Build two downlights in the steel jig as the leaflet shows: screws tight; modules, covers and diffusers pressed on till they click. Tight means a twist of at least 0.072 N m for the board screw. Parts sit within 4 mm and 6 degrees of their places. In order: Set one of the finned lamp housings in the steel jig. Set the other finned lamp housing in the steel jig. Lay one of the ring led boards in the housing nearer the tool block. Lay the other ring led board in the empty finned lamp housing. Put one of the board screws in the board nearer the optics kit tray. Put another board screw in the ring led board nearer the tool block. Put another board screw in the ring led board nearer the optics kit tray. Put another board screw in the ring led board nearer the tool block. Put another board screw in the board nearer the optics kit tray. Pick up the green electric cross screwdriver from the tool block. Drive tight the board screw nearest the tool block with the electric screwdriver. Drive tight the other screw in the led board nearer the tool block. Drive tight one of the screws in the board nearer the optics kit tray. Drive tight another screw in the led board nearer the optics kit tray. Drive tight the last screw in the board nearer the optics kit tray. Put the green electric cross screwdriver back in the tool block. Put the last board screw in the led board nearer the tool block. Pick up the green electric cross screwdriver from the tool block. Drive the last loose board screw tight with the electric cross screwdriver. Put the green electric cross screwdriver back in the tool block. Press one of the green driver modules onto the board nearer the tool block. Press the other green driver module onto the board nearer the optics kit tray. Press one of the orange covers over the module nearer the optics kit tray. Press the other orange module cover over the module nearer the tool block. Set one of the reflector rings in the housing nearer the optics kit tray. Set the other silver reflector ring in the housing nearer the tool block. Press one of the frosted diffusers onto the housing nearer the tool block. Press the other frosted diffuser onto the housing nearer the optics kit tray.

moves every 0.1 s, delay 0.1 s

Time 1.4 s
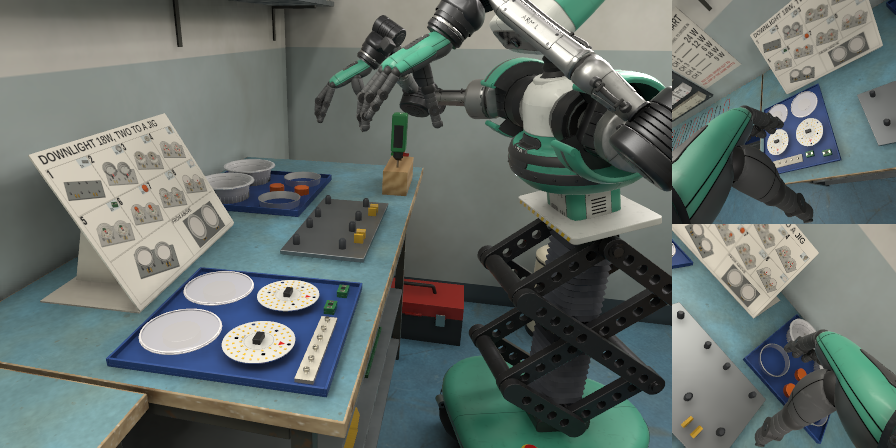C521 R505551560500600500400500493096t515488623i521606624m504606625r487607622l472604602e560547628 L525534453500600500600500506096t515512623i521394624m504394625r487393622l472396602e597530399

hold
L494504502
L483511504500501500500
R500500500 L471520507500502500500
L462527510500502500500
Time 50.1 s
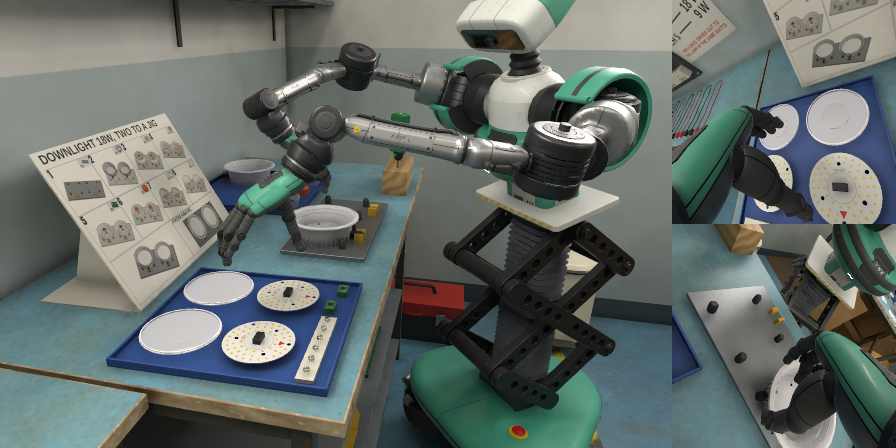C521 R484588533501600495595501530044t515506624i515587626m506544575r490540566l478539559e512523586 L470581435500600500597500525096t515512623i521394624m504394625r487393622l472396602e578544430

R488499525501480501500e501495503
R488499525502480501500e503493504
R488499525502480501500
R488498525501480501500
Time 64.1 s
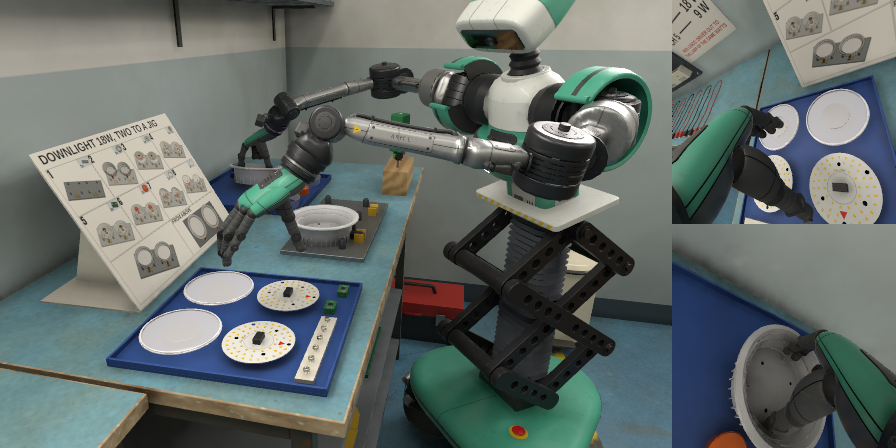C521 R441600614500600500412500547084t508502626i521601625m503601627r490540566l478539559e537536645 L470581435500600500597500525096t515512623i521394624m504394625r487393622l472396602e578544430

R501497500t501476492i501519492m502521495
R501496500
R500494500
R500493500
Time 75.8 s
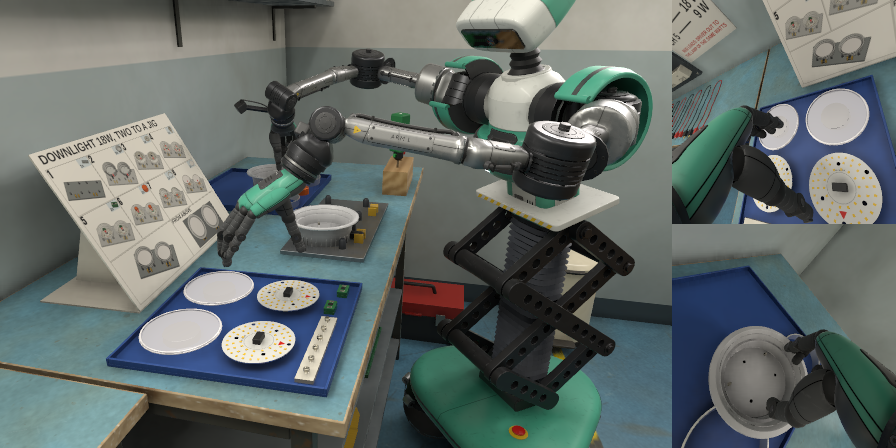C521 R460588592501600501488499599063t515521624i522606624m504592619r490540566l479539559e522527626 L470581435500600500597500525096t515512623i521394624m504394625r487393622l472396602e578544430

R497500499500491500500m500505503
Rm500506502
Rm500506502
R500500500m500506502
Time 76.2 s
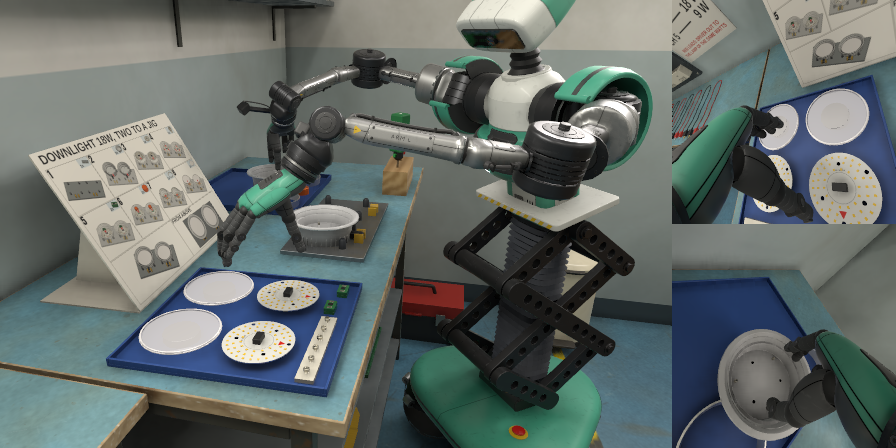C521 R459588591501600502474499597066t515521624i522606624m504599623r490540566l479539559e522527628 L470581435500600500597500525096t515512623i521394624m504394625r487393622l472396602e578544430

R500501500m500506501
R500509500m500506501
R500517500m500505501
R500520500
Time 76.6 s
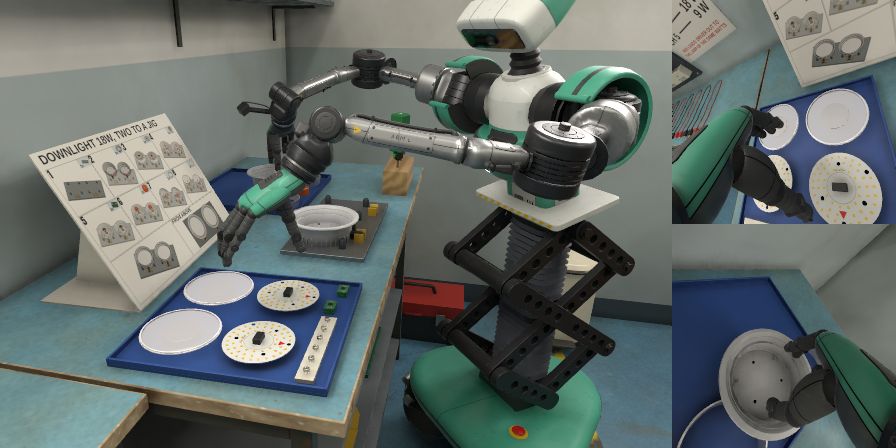C521 R459589591501600502475499597070t515521624i522606624m504607624r490540566l479539559e522527627 L470581435500600500597500525096t515512623i521394624m504394625r487393622l472396602e578544430

R500518500499500500500m500501500
R500514501
R500510501
R500505500
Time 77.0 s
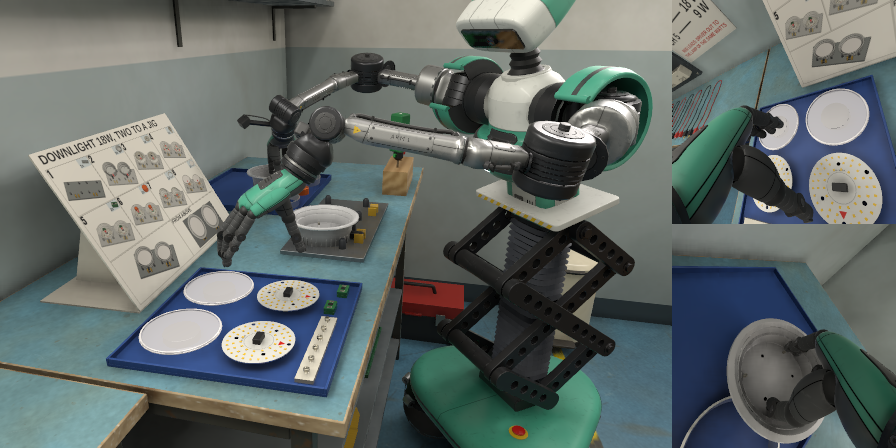C521 R459597591501600501475499597072t515521624i522606624m504610625r490540566l479539559e522530627 L470581435500600500597500525096t515512623i521394624m504394625r487393622l472396602e578544430

hold
R500500500
hold
Rt498485500i500505498
Rt497482500
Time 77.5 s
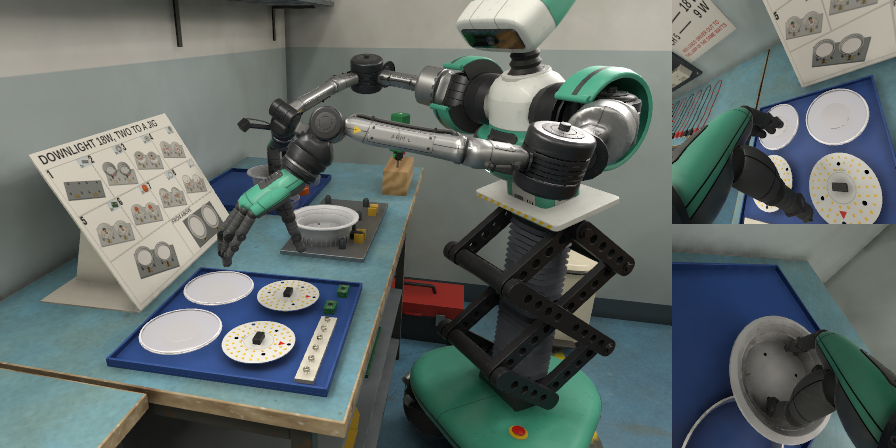C521 R459599591501600501475499597072t515521624i522606624m504610625r490540566l479539559e521530627 L470581435500600500597500525096t515512623i521394624m504394625r487393622l472396602e578544430

Ri500505498
Rt498483499m500502500
Rt500481498i500504498m499506499
Rt501479498i500507497m499509498
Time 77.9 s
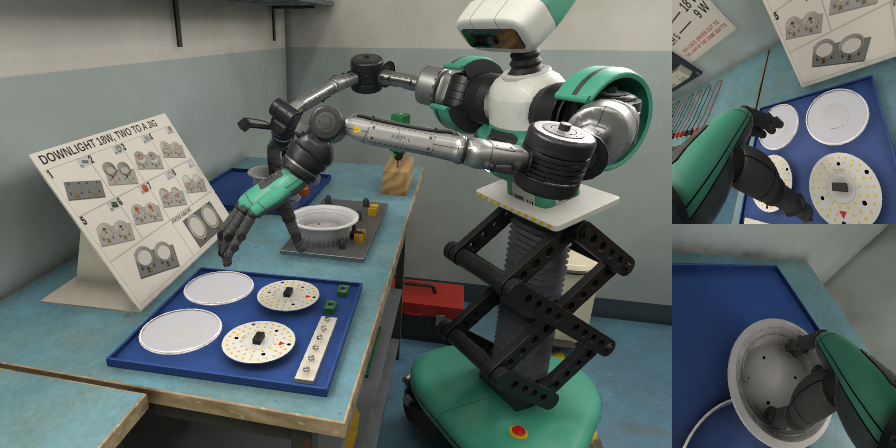C521 R459598591501600501475499597081t513511625i522609623m504606626r490540566l479539559e521530627 L470581435500600500597500525096t515512623i521394624m504394625r487393622l472396602e578544430

Rt502479497i500510495m499514497
Rt504479498i501509496m499518495
Rt505479498m499520494
hold
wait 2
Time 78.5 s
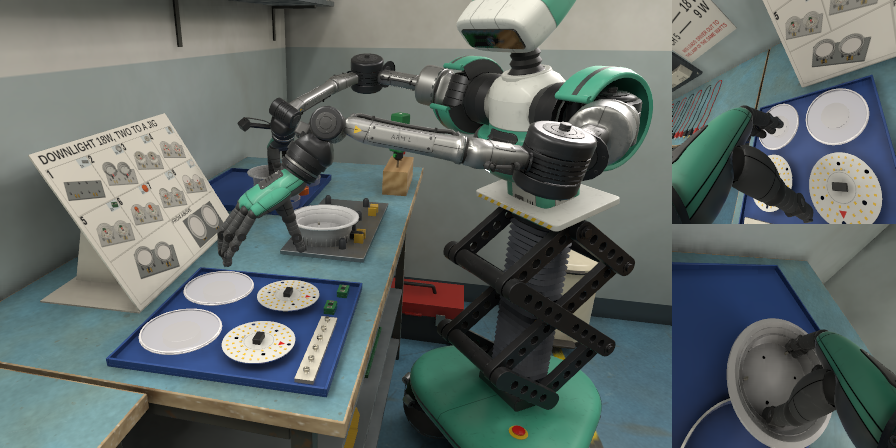C521 R459598591501600501475500597083t515510626i521609623m504606626r490540566l479539559e521530627 L470581435500600500597500525096t515512623i521394624m504394625r487393622l472396602e578544430

hold
R500500500
R500499500
R500497500
R500495500
R500494500500500501500
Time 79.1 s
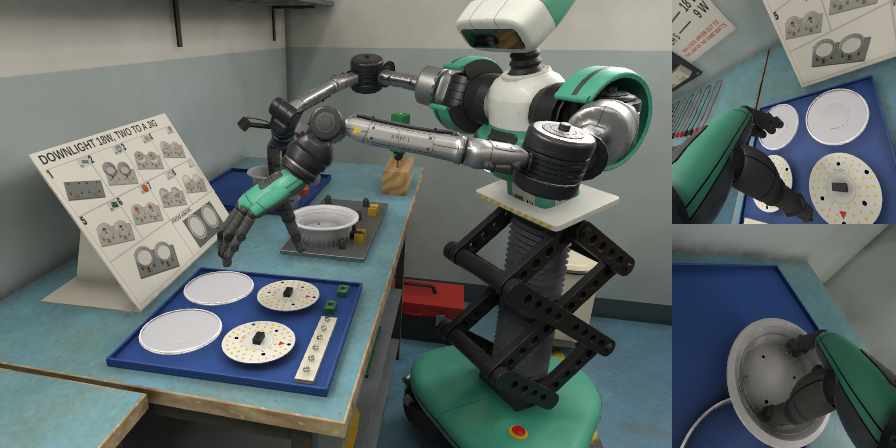C521 R459598591501600501475500597083t516511627i522610623m504608626r490540566l479539559e521530627 L470581435500600500597500525096t515512623i521394624m504394625r487393622l472396602e578544430

R501494500
R501495500
R500496500
R500497500
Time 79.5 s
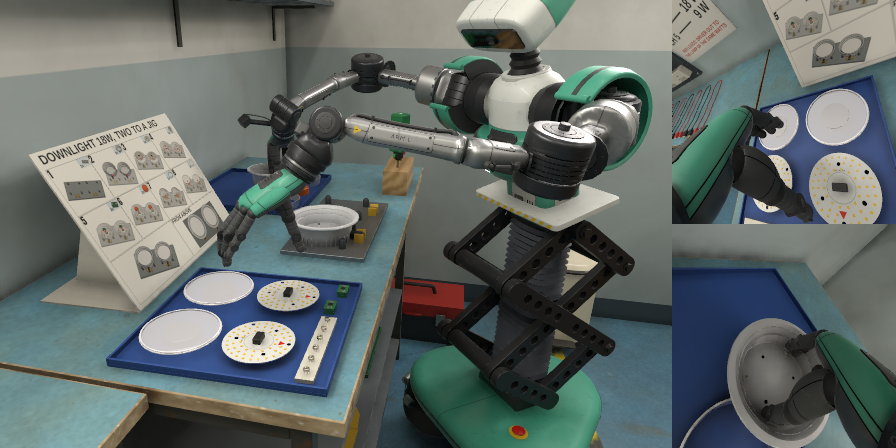C521 R459596591500600501475499597083t516510627i522610623m504608626r490540566l479539559e522529627 L470581435500600500597500525096t515512623i521394624m504394625r487393622l472396602e578544430

hold
R501498500
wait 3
R502494499500502500500
R504489497500505500500
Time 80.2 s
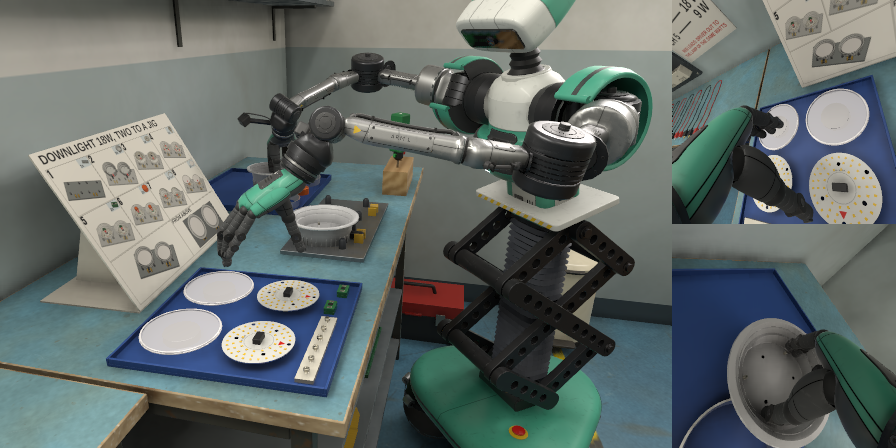C521 R459595591500600501475499597083t516510627i522610623m504608626r490540566l479539559e522529627 L470581435500600500597500525096t515512623i521394624m504394625r487393622l472396602e578544430

R507490494500510500500e497492493
R510494492500514500500e494495489
R512497490500517500500
R514498488500518500500
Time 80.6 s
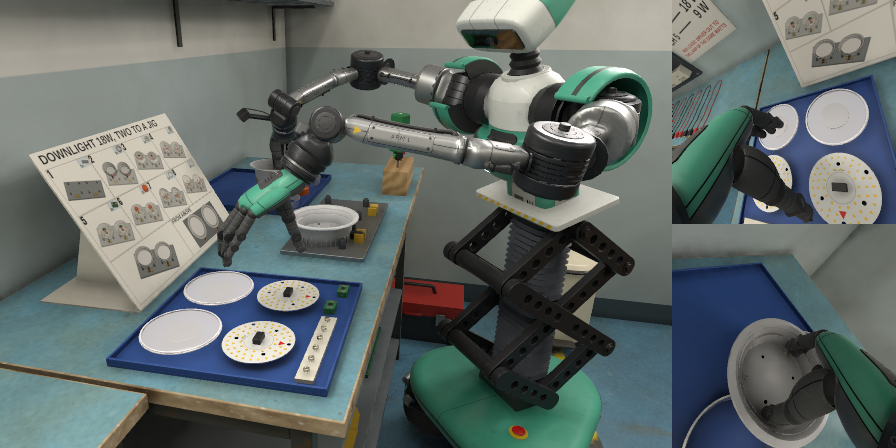C521 R461592589500600501488499599083t516510627i522610623m504608626r490540566l479539559e521527625 L470581435500600500597500525096t515512623i521394624m504394625r487393622l472396602e578544430

R515499488500519499500
R515499488499519499500
R514499488499520499500e495495488
R514498488500519499500e496492488
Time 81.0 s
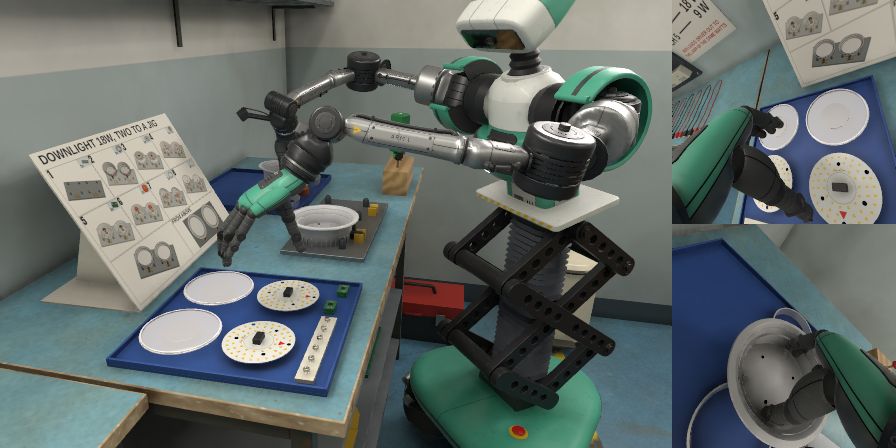C521 R467592584501600500515500599083t516510627i522610623m504608626r490540566l479539559e518528621 L470581435500600500597500525096t515512623i521394624m504394625r487393622l472396602e578544430

R514498488500519500500e496494489
R514499489500519500500e498496493
R514499489499519499500e498495493
R514499489499519499500e498497494
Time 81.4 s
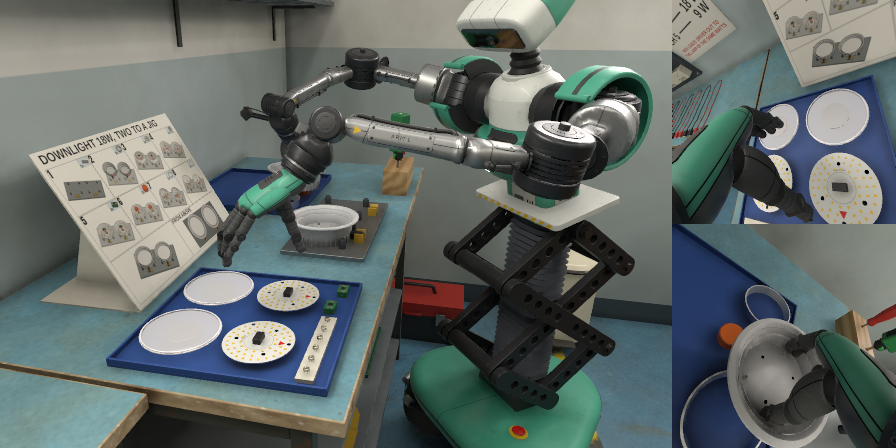C521 R473592579500600500542500591083t516510627i522610623m504608626r490540566l479539559e517526616 L470581435500600500597500525096t515512623i521394624m504394625r487393622l472396602e578544430

R514498488500520499500e499499496
R515498488500520499500
R515499488499519499500
R514499489499519500500
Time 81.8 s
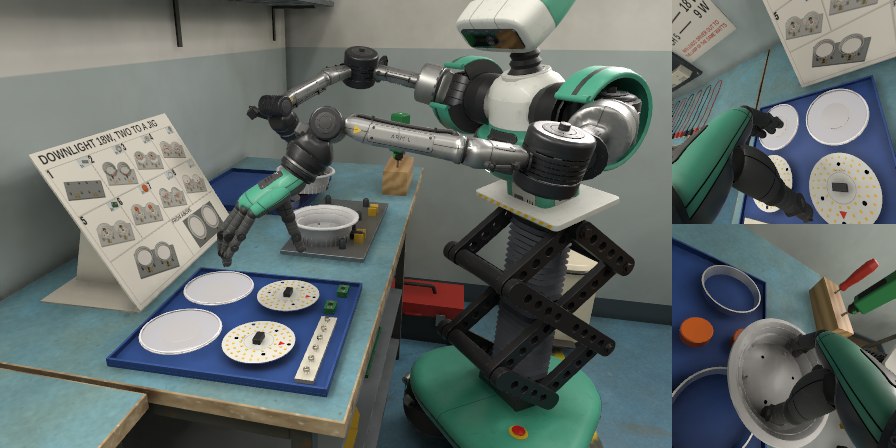C521 R479592574501600500566499575084t516510627i522610623m504608626r490540566l479539559e516525614 L470581435500600500597500525096t515512623i521394624m504394625r487393622l472396602e578544430

R514499489499519500500
R514499489499519499500
R514498489500519499500
R514498488500519499500
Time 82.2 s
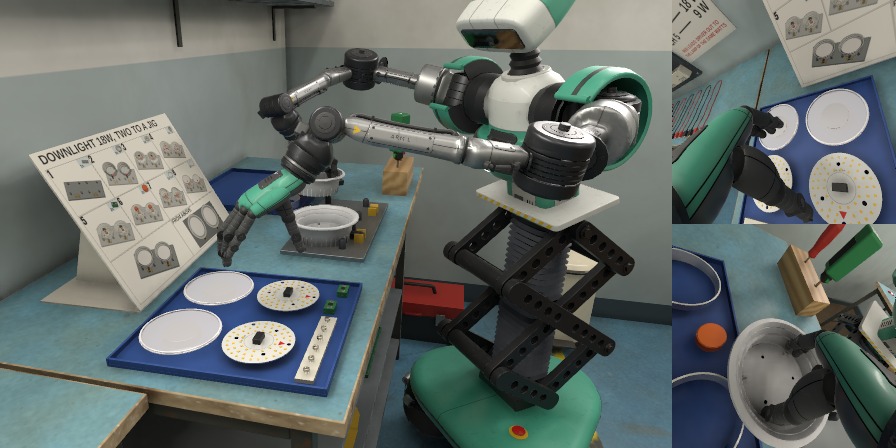C521 R484592570501600499582500557084t516510627i522610623m504608626r490540566l479539559e516526615 L470581435500600500597500525096t515512623i521394624m504394625r487393622l472396602e578544430

R514499488499519499500
R515499489499519499500e504498508
R515498489499519500500
R514498489499519500500
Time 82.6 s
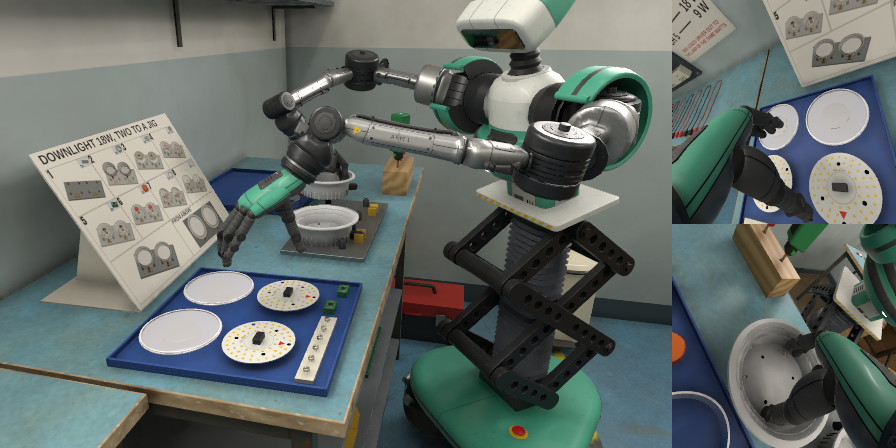C521 R491592565501600498596499528084t516510627i522610623m504608626r490540566l479539559e517527618 L470581435500600500597500525096t515512623i521394624m504394625r487393622l472396602e578544430

R513498489499520499500
R514499489499519499500
R514499489499518499500
R513498490500518499500
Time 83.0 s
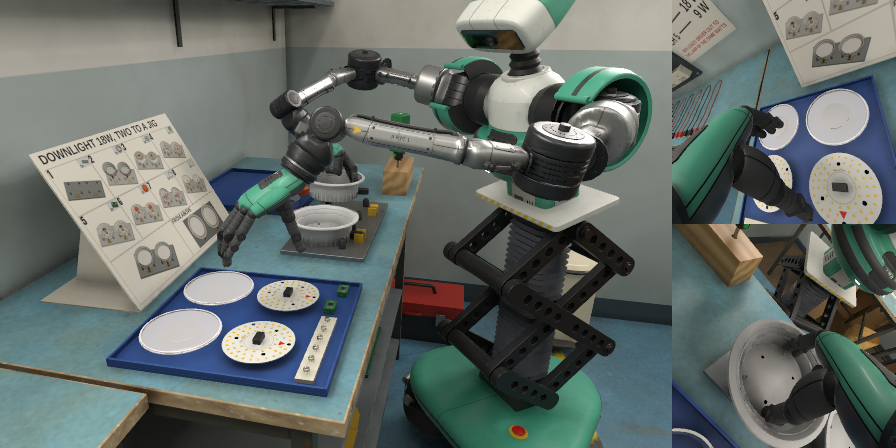C521 R497592560501600498600499500084t516510627i522610623m504608626r490540566l479539559e519527622 L470581435500600500597500525096t515512623i521394624m504394625r487393622l472396602e578544430

R511498491500515499500
R508499494499511500500
R505499497
R502499499500502500500
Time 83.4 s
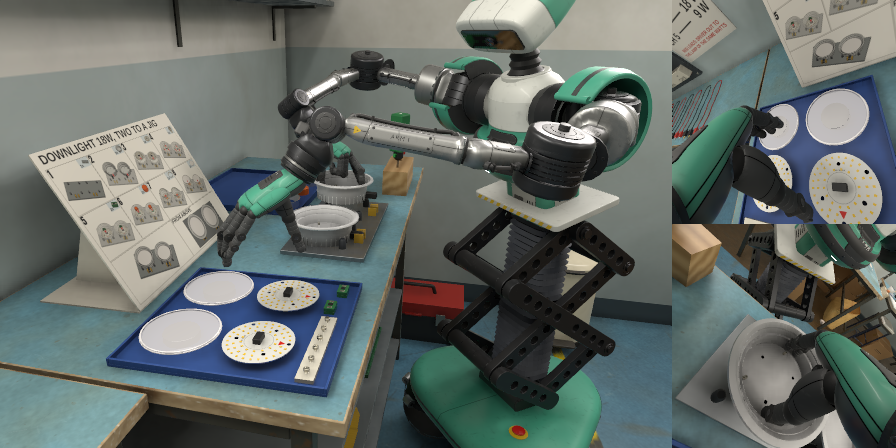C521 R502592556501600498598499479084t516510627i522610623m504608626r490540566l479539559e521528626 L470581435500600500597500525096t515512623i521394624m504394625r487393622l472396602e578544430

hold
hold
R500508501498500499500
R500517501497501498500
